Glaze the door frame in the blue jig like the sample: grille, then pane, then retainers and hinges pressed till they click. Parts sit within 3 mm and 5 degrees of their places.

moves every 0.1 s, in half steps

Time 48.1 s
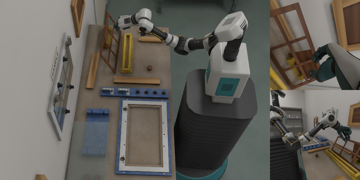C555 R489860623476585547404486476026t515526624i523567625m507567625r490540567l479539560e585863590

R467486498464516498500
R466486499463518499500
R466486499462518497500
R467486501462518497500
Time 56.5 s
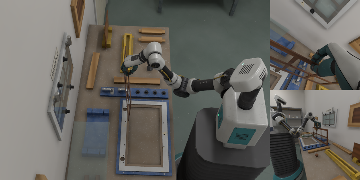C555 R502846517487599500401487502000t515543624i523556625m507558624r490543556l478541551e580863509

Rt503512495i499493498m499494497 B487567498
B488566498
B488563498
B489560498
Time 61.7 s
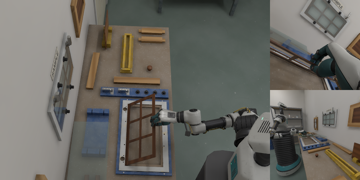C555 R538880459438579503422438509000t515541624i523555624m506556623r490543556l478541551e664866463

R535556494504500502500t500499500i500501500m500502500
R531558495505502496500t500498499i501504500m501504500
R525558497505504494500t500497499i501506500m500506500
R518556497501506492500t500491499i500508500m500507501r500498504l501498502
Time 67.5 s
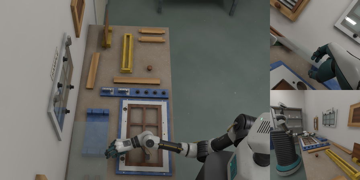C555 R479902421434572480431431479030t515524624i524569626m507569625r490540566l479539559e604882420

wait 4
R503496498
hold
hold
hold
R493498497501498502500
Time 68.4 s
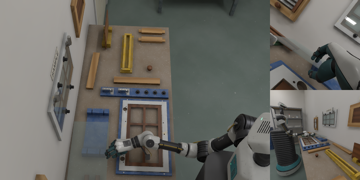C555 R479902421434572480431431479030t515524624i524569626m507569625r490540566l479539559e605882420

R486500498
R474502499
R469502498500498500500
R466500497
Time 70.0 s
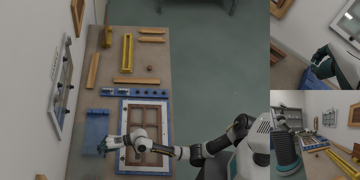C555 R467888422436576490425435488001t516543621i523558623m506558622r490540561l479540555e593876412

R480450502502512486500t501512495m500494498r500500497l500500498
R467444502503510483500t502513495i499490497m500494498l500500498
R457440502503510480500t502514495i498490497r500501497l500500498
R447440502503508480500t502515494m500494498l500501498
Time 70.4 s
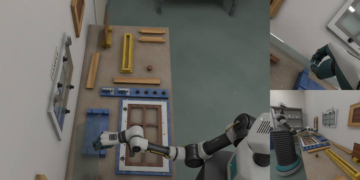C555 R462879423443582495418443493000t516542621i523557624m506556622r491540558l479540553e584870410

R443444499502508482500i498489496
R440450499502508482500t502515494i499488496m499493498r499501499
R436454497502508482500t502516494m499492497l500501499
R434458498502508482500r499502499
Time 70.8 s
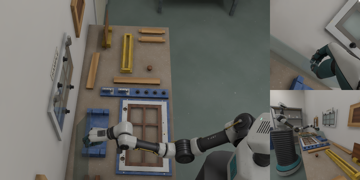C555 R450871424454589498411454497000t516543622i524555625m506556624r490541557l479541551e570857410

R436462497501508484500t503517492i497488495m500491496
R452462498502506489500
R469458498501504494500
R492446499500502497500
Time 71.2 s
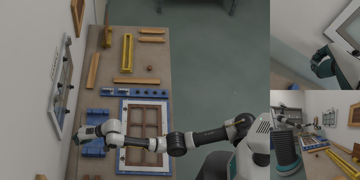C555 R441865424462592500408462500000t516544621i523556625m507556624r490542556l478542551e559840411

R505436496
R512428496t503516494i498487495m499489495r500501500
R515428497
R513440498
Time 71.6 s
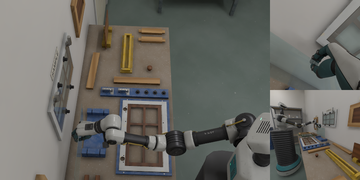C555 R442853424462593500407462501000t516543622i524555625m507556625r490543556l478542551e558838411

R510452497
R508472497
R503484498
hold
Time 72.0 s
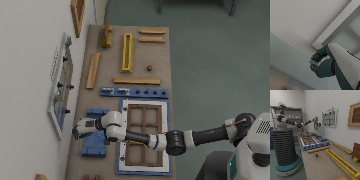C555 R443848424462593500407462501000t516543622i524555625m507556625r490543556l478542551e558837411

hold
R503494498
R507494500
R515494504
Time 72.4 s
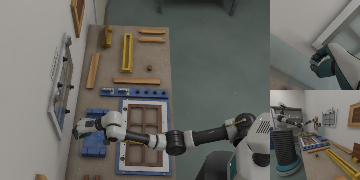C555 R443848424462593500407462501000t516543622i524555625m507556625r490543556l478542551e558837411

R531494512t503517492m498489493
R548494522
R568496532
R583496539
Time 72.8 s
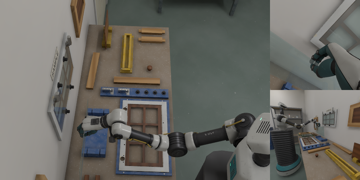C555 R450848428462593500407462501000t516543622i524555625m506556624r490543556l478542551e562845412

R591496543
R593496546
R593496546
R589498544
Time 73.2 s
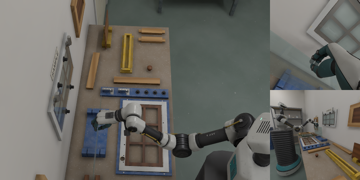C555 R467848436462592500408462501000t516543622i524555625m506556624r490543556l478542551e570857417

R585500542501500494500
R579504541501500492500
R574508540499500488500
R568512540499500486500
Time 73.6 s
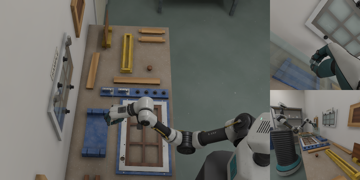C555 R482849445465594501406465501000t516543622i524555625m506556624r490543556l478542551e577864425

R564512537498500484500t504516493i496486494
R561512537501500484500
R563514536501502484500
R563514536501502484500
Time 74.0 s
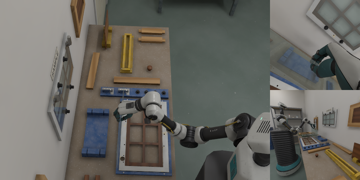C555 R494853452475597501403475501000t517543622i523556625m506555624r490543556l478542551e583867435

R560514535500502483500
R552510531499500486500
R542508524499500488500
R529502516500500493500
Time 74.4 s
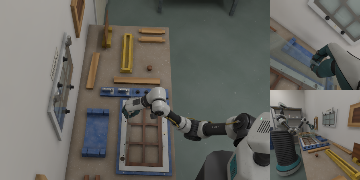C555 R504856458484599500401484502000t517543622i523556625m506555624r490543556l478542551e590868445

R517500507
hold
hold
hold
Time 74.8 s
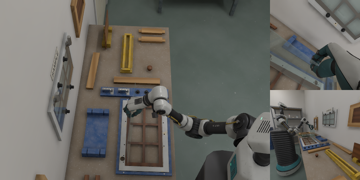C555 R506857460486599500401486502000t517543622i523556625m506555624r490543556l478542551e591868447

R498496494500496500500
R494500492500494500500
R490506490500490500500
R486510488500488500500
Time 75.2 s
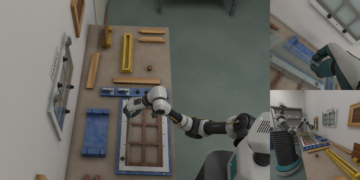C555 R505858459486599500401486499000t517543622i523556625m506555624r490543556l478542551e591868447

R490512490500490500500
R494512492501494502500
R500510497
R503506498
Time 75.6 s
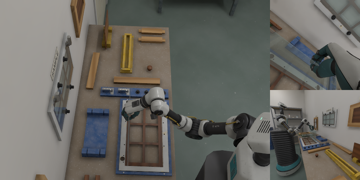C555 R503860458486599499401486494000t517543622i523556625m506555624r490543556l478542551e591869446

R506500501501500502500
R508500501500500503500
R510500507501500504500
R512500513501500504500
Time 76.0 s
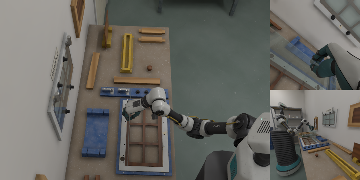C555 R504861458484599499402484494000t517543622i523556625m506555624r490543556l478542551e594869448

R515500511500500507500
R519500506500500510500
R528500497501500514500t502516493m500491495
R534502493503500518500
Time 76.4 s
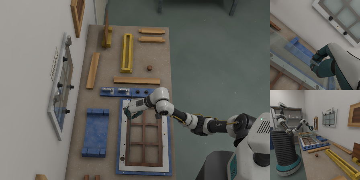C555 R507861460478597499403478494000t517543622i523556625m506555624r490543556l478542551e601871453

R540504491503500518500
R543508494500500517500
R553514494500500520500
R564520496499500523500
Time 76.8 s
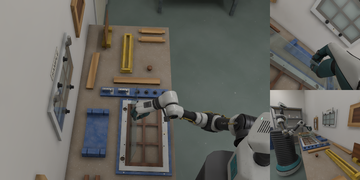C555 R514863459466594500406466494000t517543622i523556625m507555624r490543556l478542551e617873460

R574530496502500526500
R572538497501500529500
R566546496501500529500
R558550495500500527500
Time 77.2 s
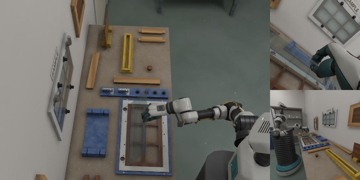C555 R526867459451587501413451494000t517543622i523556625m507555623r490543556l478542551e647863473

R549554496500498520500
R543556498499498513500
R539554499500500507500
R538554497t501514494i498490495m499494497
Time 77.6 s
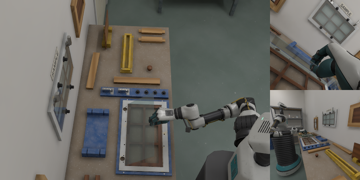C555 R536877458440580500420440493000t517541623i523555625m507554623r490543556l478542551e662857473

R536554496497506500500t501506498i500497499m500498499
R534554495493510497500t500500499i500502500m500502500
R528554497493516497500t501499500i500505501m500504501
R520556498496518498500t501498499i500506500m500506500
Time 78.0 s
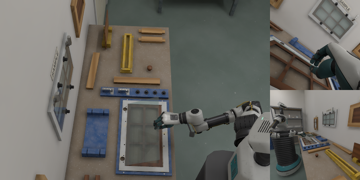C555 R543888458441580501420441500003t517538624i523556625m507556623r490543556l478542551e669859467

R516554498498520497500t499493500i500509500m500509501r500498503l500499503
R515552497499518496500t498492500i501506500m500507501r500499503
R512546496500514493500t498492501m500504502r500498506l501498506
R510540497499510491500t498495500l500499503
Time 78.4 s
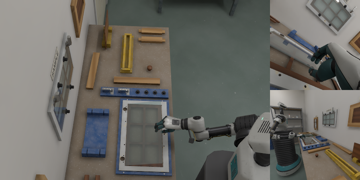C555 R546897458442581506419442509019t516530624i523564625m507564624r490542559l478541553e672869451

R510530497l501498503
R510520497501502494500t499500500r500500502l501499503
R512510496501498494500r500500502
R514504495500496493500t500503500r500500502
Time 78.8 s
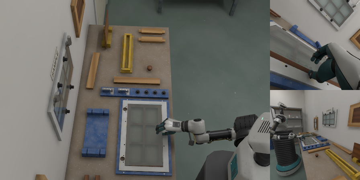C555 R549903458446584508417446512024t514525624i524564625m507564625r490541564l479538558e673870447

R515500494499496491500t500504500r500500502
R513502493499496488500t501503500l500501501
R505500494497496482500
R496500495498496477500r500499501
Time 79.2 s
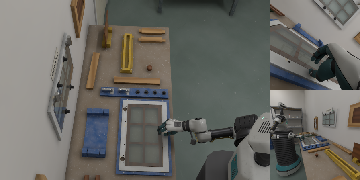C555 R552904458452588505413452510020t515529624i524564625m507564625r490541565l479539559e675868450

R486498495498496480500
R482500496499494486500
R480498497500494493500
R480498497
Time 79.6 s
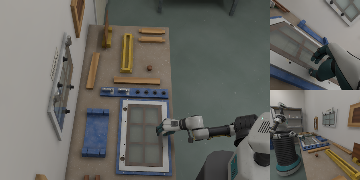C555 R550904457461592503408461508020t515529624i524564625m507564625r490540566l479539559e670870452

R480498497500498497500
R482498498
R487500499
R492500499
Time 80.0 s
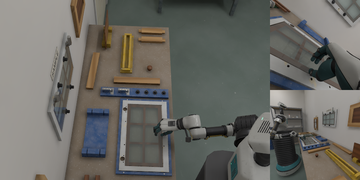C555 R546904457462593503408462506020t515529624i524564625m507564625r490540566l479539559e666872451

hold
R499500498
hold
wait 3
R496502498
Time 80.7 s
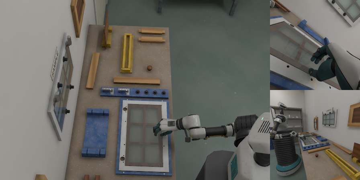C555 R546904457462593503408462506019t515530624i524564625m507564625r490540566l479539559e666872451

hold
Rt499499500
R497502500
hold
Rt499498501
R497498500t499494501i500503500m500503500
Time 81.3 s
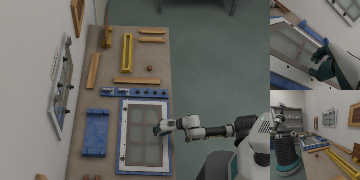C555 R546904457462593503408462506019t515530624i524564625m507564625r490540566l479539559e666873450

R497492500500498497500
R496482501501496494500t499493501
R494468505500494490500
R488458518499494488500t500499500
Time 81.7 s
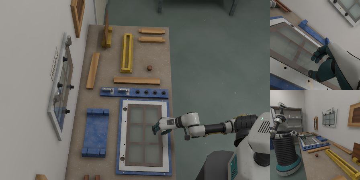C555 R546901458466594502406466504028t514524625i524567625m507567625r490540566l479539559e665871455

R481452541499498488500t501502499
R469458567499500488500
R462468587498504487500
R455480602498506487500
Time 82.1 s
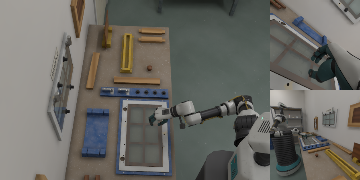C555 R540895471474597500403474505026t515526624i524567625m507567625r490540566l479539559e657856476

R453488608499508486500
R453492608501508487500
R454494607501508487500
R457496611501508487500
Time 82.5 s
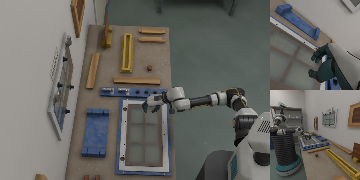C555 R532894492483599501402483510026t515526624i524567625m507567625r490540566l479539559e646850484

R457496608499508488500
R455496609499508488500
R454496610501508487500
R456498606501508487500
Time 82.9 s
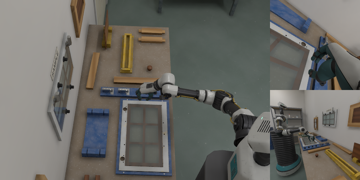C555 R524894513491600500401491515026t515526624i524567625m507567625r490540566l479539559e630854482

R460502601501506487500
R465508587500506490500
R471514573501506492500
R478514555503506493500
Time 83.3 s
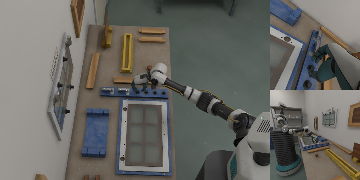C555 R517896529498600499402498518026t515526624i524567625m507567625r490540566l479539559e608853478

R485510538
R494506522502502496500
hold
hold
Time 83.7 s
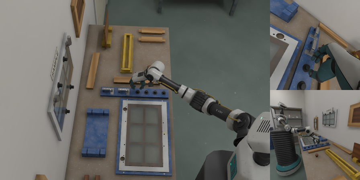C555 R516898534500600500402500519026t515526624i524567625m507567625r490540566l479539559e598849476

hold
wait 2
R502494496
R504492495
hold
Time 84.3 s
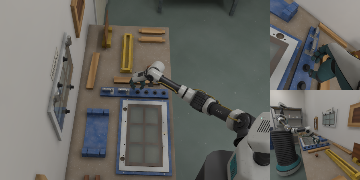C555 R516898533500600500402500519026t515526624i524567625m507567625r490540566l479539559e599849476

R505494496
hold
hold
R503496498
R505504494
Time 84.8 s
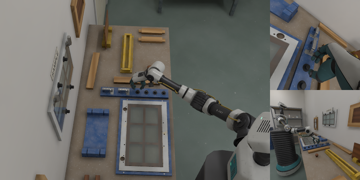C555 R516898533500600500402500520026t515526624i524567625m507567625r490540566l479539559e599849476

R507516493
R506524491
R504526495t500504500i500496500m500495500
R502522496
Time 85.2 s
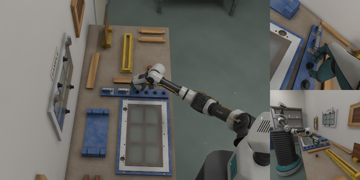C555 R517903533500600500402500520022t515528624i524566625m507565625r490540566l479539559e600851475

R502516496i500496500m500495500
R502508496t500503500i500496500m500495500
R503502498t500503500i500496500m500495500
Rt500503500i500496500m500495500
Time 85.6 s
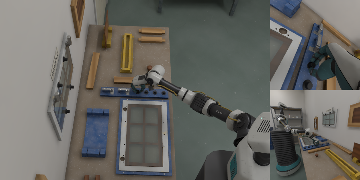C555 R517905533500600500402500520013t515532624i524561625m507559626r490540566l479539559e599851475

Rt500503500i500495500m500494500
Rt500504500i500495500m500499499
Rt500499500i500495500
Rt500504499i499499499m499496498
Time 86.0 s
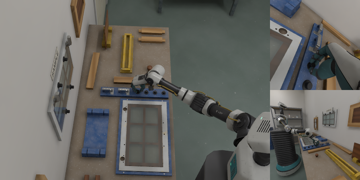C555 R517905533500600500402500520011t515532625i524557626m507558625r490540566l479539559e599851475

R503494498t501509497i499497498m499493498r500501498l500500498
R503492498t501514496i498495498m499491498r500500497
R502484496m500493497l501500497
R503476493i499494498r500500497
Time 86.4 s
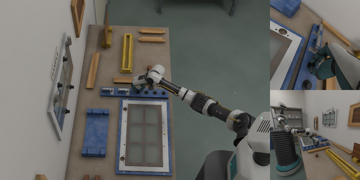C555 R517904532500600500402500519008t516534624i523557625m506556626r490540563l479539557e599851475

R498466484r500500497l501501498
R494456467l500500498
R483452443m499493497r500500497l500500498
R476454419
